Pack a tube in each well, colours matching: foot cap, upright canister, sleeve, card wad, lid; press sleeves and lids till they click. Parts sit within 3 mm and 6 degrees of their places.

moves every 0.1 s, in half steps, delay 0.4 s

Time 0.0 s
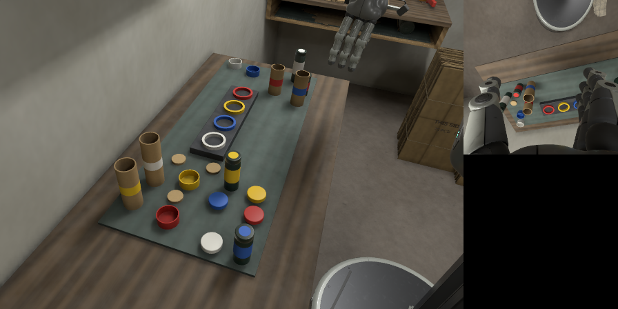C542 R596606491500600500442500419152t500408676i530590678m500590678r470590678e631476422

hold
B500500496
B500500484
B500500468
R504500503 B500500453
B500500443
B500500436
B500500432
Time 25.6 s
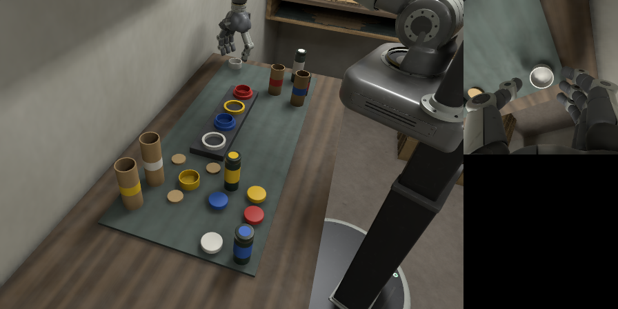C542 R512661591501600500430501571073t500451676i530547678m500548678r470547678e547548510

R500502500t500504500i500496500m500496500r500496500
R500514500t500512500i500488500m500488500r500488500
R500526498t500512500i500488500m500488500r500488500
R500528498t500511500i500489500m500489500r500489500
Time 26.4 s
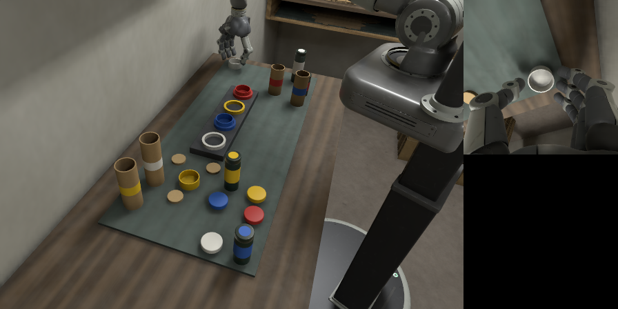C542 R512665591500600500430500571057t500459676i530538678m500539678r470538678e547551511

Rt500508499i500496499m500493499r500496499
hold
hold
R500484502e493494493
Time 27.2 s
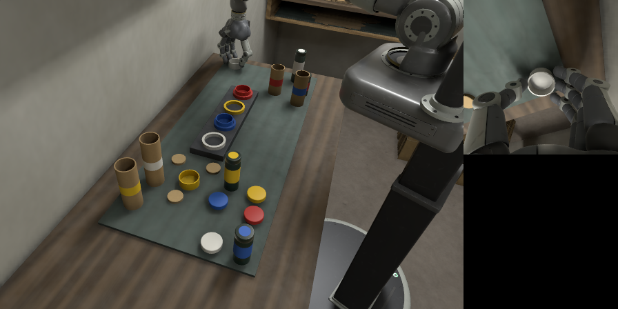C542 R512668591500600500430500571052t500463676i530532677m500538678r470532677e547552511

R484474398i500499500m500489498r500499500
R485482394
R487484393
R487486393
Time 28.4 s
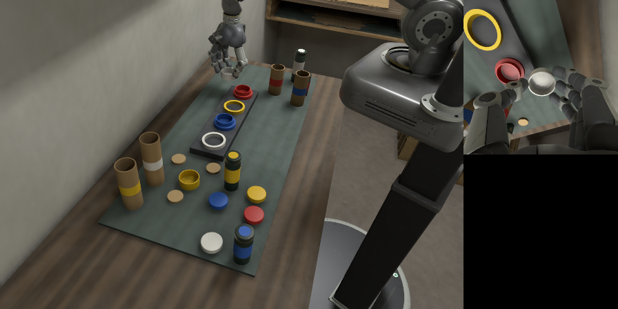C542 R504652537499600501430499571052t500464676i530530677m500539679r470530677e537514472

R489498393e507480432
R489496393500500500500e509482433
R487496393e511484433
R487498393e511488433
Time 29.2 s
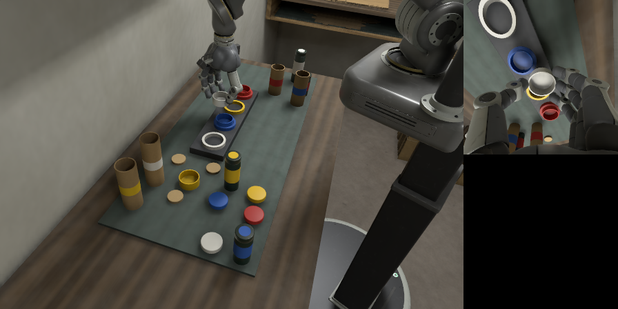C542 R499649489499600501430499571052t500464676i530530677m500539679r470530677e539503441

R492530426
R494530461
R500524488
R500512500
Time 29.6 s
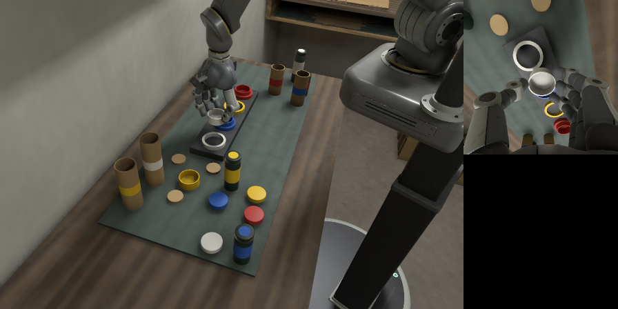C542 R496651464499600501430499571052t500464676i530530677m500539679r470530677e541502426

hold
hold
hold
R502502500
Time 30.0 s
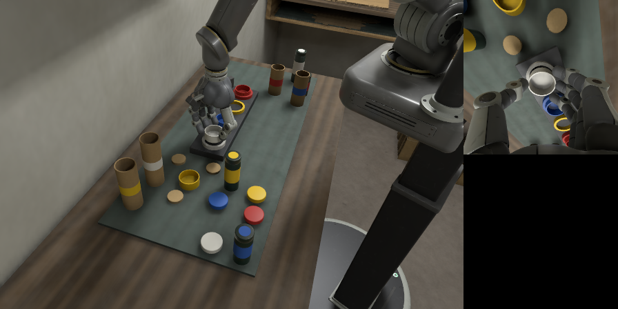C542 R495657454500600501430499571052t500464676i530530677m500539679r470530677e540506421

R502506498
R500512498
R500514500
R500514502
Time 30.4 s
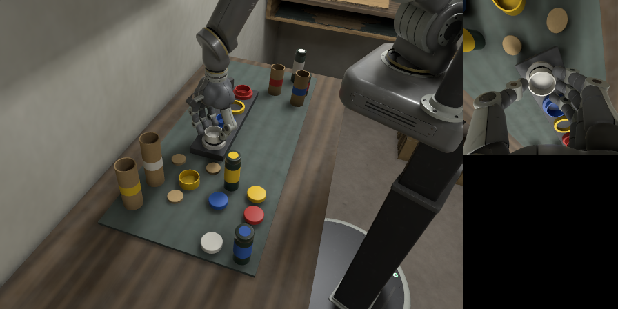C542 R495657454499600501430499571052t500464676i530530677m500539679r470530677e539506421

R500510502
R500506500
hold
hold
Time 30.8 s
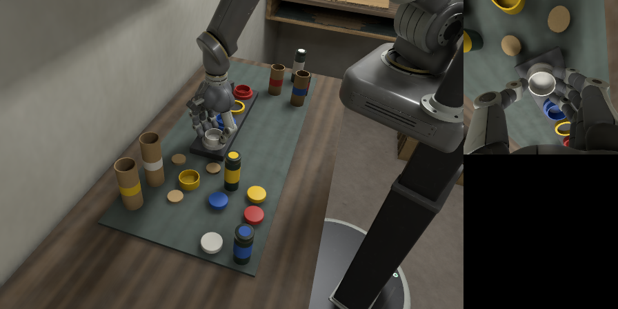C542 R495660454500600501430499571052t500464676i530530677m500539679r470530677e538507422

hold
Rt500503499m500494499
R500502500t500501500m500499500
Rt500498500i500502500m500502500r500502500
R500500500t500497500i500503500m500503500r500503500
R500490500t500496500i500505500m500504500r500505500
R502480500t500492500i500511500m500507500r500511500
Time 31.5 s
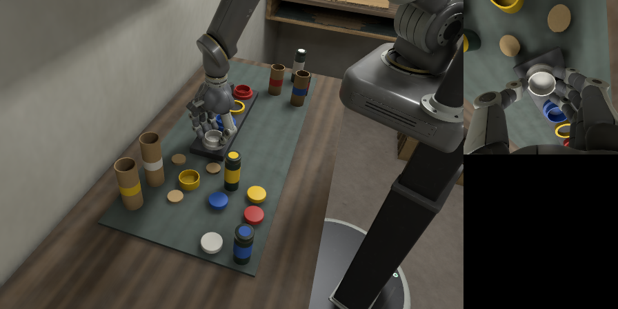C542 R495661454499600501430499571052t500464676i530530677m500539679r470530677e537508422

R502474500502502500500t500490500i500514501m500508500r500514501
R499474496502506500500t500491500m500504500
R487476469500508500500m500501499
R474478439498508500500i500503500r500503500
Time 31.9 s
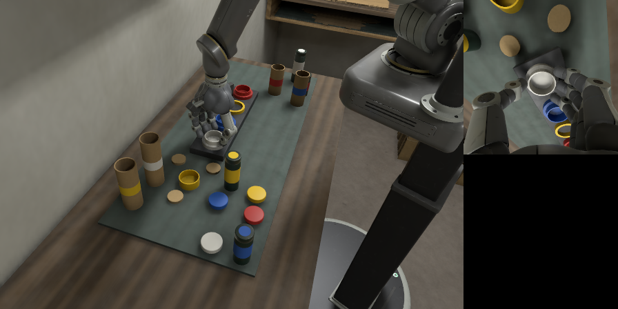C542 R495661454499600501430499571058t500461676i530533677m500542679r470533677e538508422

R465490415500508500500e513514435
R461502404500508500500e508528426
R458512400500508500500
R459518404500508500500
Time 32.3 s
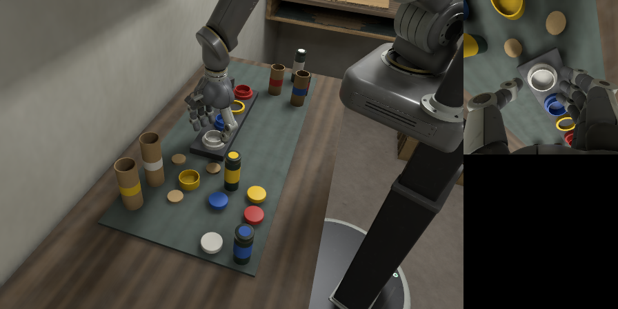C542 R494655451499600501433499574073t500452676i530546678m500548679r470546678e541505419

R466526413498508500500
R471530428498508500500
R482528459498506500500
R496522489498504502500
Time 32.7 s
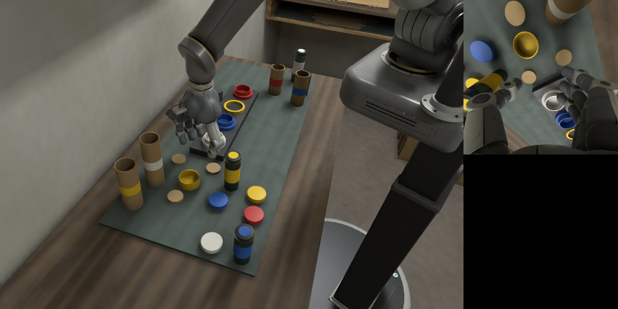C542 R485655431499600501438499578074t500451676i530547678m500548678r470547678e543510404

R502512502500504502500
hold
R500500500
hold
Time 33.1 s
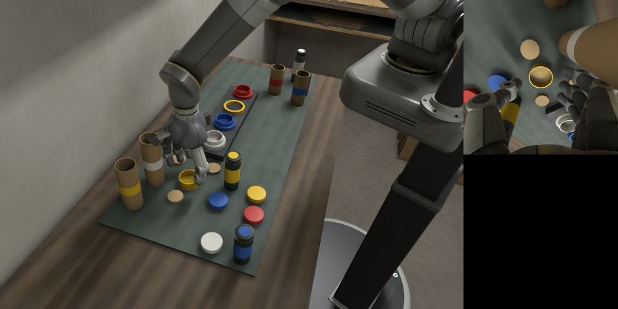C542 R479661415501600501442500582074t500451676i530547678m500548678r470547678e542519395

hold
hold
R500514500t500508500i500492500m500492500r500492500
R500528502t500512500i500488500m500488500r500488500
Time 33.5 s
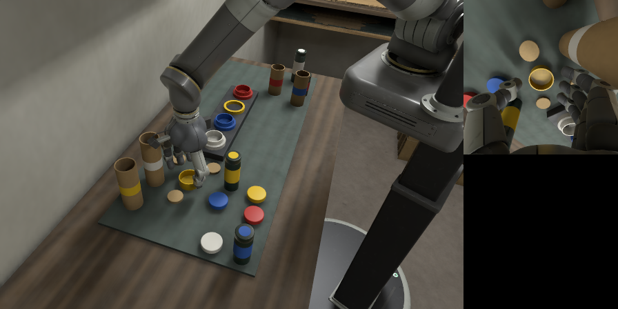C542 R479663415500600500444500583074t500451676i530547678m500548678r470547678e542520395

R502526502t500512500i500488500m500488500r500488500
R502516500t500501500i500499500m500499500r500499500
R502508498t500504500i500498500m500498500r500498500
Rt500506498i500497499m500497499r500497499
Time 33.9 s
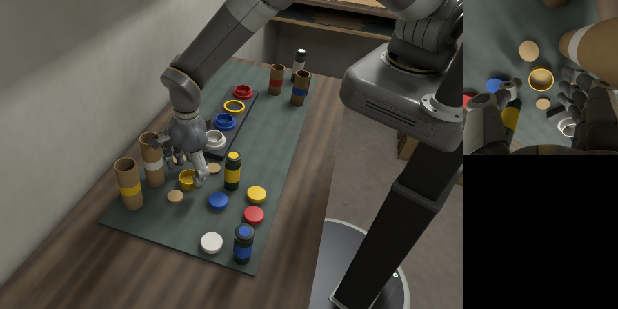C542 R479664415500600500444500583072t500452676i530546678m500546678r470546678e541520395

Rt500509498i500495499m500495499r500495499
hold
Ri500497500m500494499r500497500
Rm500492499
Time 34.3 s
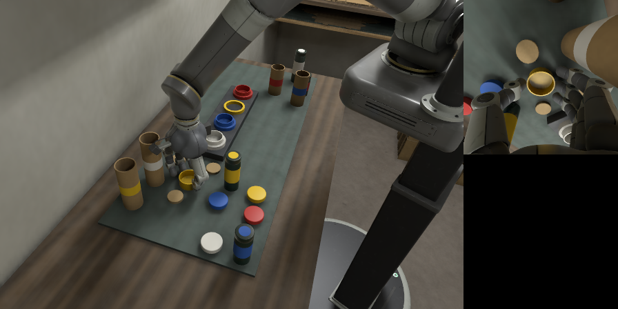C542 R479668416500600500444500583056t500460676i530538678m500539678r470538678e540523395

hold
Rt500506499i500499500r500499500
R500496500i500499500r500499500
R500486500
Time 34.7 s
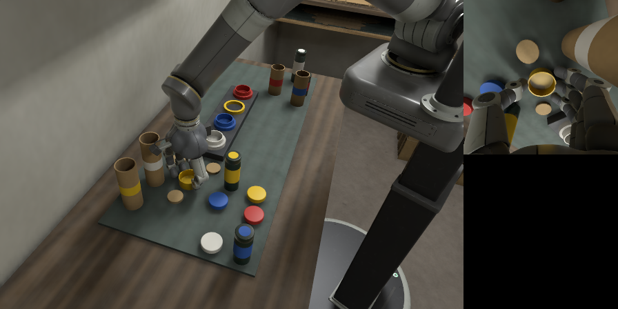C542 R479668416500600500444500583052t500464675i530532677m500539678r470532677e540523395

R501474504500498500500
R507464521500496500500
R513458543i500499500m500490499r500499500
R520454562500496500500e511458530
R526454575e510456538
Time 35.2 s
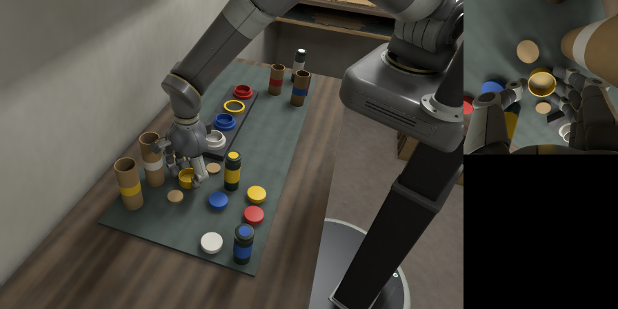C542 R479666416500600500443500582052t500464675i530531677m500539678r470531677e540522395

R531458584500496500500e506456548
R533464593500494498500e505458556
R535472597500494498500e500466559
R536478599500494500500e500470559
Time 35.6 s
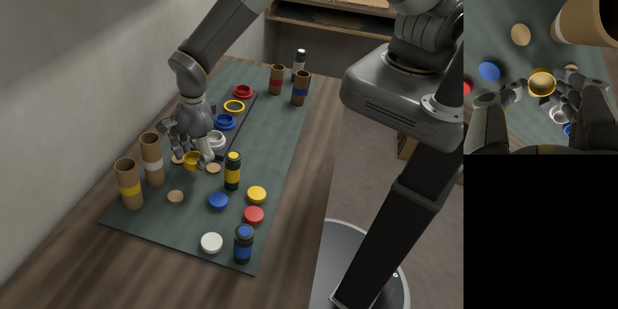C542 R483657426499600500441499581051t500464675i530530677m500539678r470530677e543514400

R536484599500496500500
R538490602500496498500
R538496602500494498500
R538500602500494500500
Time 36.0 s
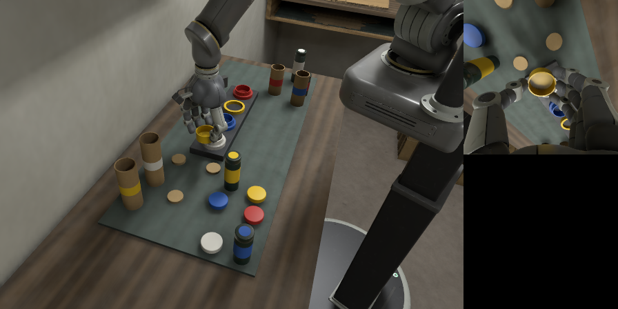C542 R490649447499600500438499578051t500464675i530530677m500539678r470530677e544504412

R538504602502496500500
R538508600502496500500
R535516595500496500500e489510565
R534520589500496500500
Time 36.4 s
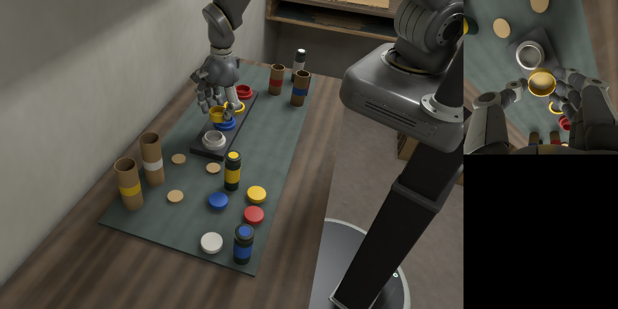C542 R499648470500600500434500575051t500464675i530530677m500539678r470530677e543500427

R528524574
R523528557502498500500
R511528532502496500500
R502522511
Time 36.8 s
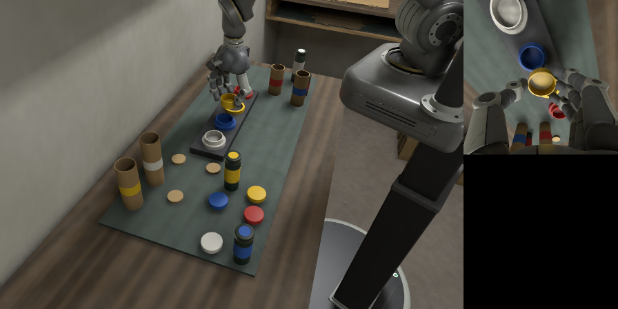C542 R507650491499600500432499573051t500464675i530530677m500539678r470530677e541500443

R500512498
hold
hold
hold
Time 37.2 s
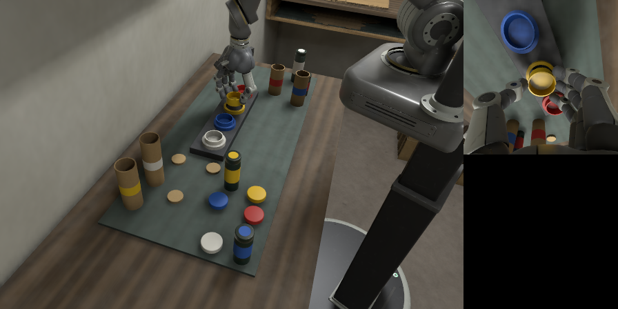C542 R511656502499600500430499571051t500464675i530530677m500539678r470530677e539504454

R502506500502500502500
R502514500504500503500
R502516500504500503500
R500514498
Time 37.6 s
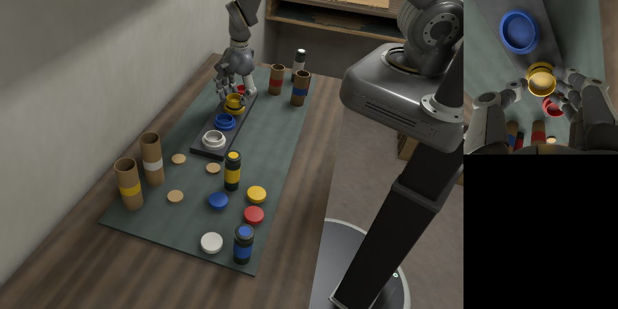C542 R511657501499600501430499571051t500464675i530530677m500539678r470530677e539505455

R500512500
R500512500
hold
hold
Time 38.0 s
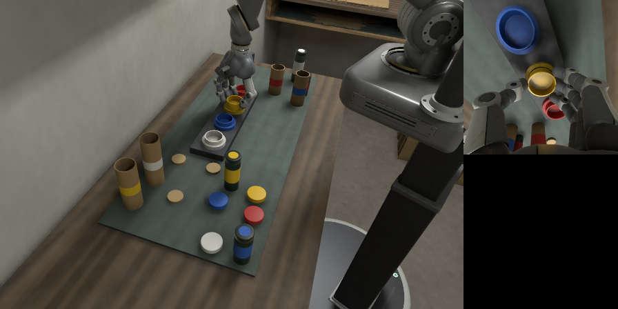C542 R511660501497600503430496571051t500464675i530530677m500539678r470530677e538505456

hold
hold
R500502500t500504500m500492499
R500504500t500501500m500497500
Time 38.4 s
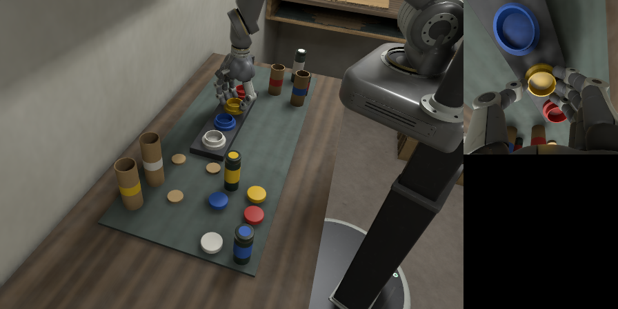C542 R511662501497600503430496571051t500464675i530530677m500538678r470530677e537507457

Rt500499500i500501500m500501500r500501500
Rt500498500i500503500m500503500r500503500
Rt500497500i500504500m500504500r500504500
Rt500496500i500505500m500504500r500505500
Rt500489500i500512501m500508500r500512501
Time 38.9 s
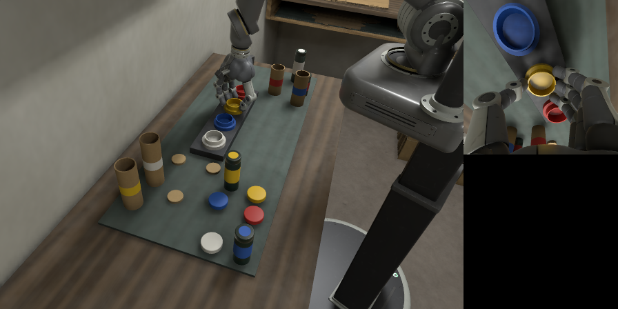C542 R511662501497600503430496571052t500463676i530530677m500538679r470530677e537507457

Ri500511500m500504499r500511500
Rt500494500i500509500r500509500
Rm500499500
R500496500t500505500i500496500m500496500r500496500
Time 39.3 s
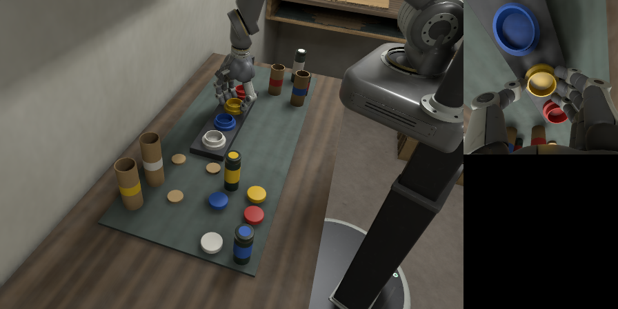C542 R511662501497600503430496571060t500460675i530535677m500543679r470535677e537507457

R500484500m500495500
R504470503500498500500m500495500
R516460515498496500500t500501500i500499500m500499500r500499500
R531456531t500504500i500498500m500498500r500498500
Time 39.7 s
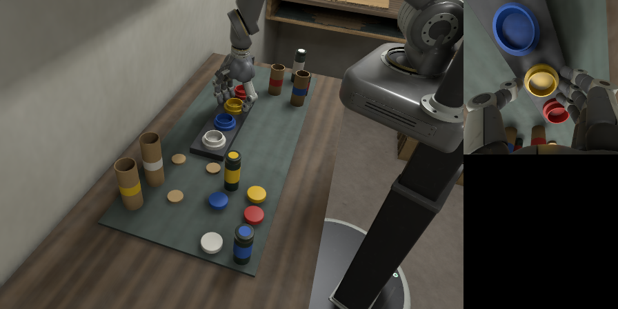C542 R511662501497600503430496571070t500453675i530545678m500546678r470545678e537507457

R547458546t500501500i500499500m500499500r500499500
R558460556500498498500t500504500i500498500m500498500r500498500e530472525
R566464566t500500501i500500501r500500501e531476531
R570466570t500500501i500500501r500500501e534480540
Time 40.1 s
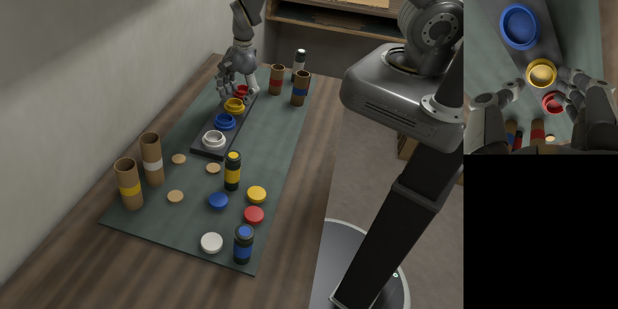C542 R513655504497600502429496570061t500457676i530540678m500541678r470540678e540503457

R573468575498500498500t500499500i500501500r500501500e536482542
R575470575e534486542
R575472575i500500499r500500499e534490542
R573474575498502500500e532492542
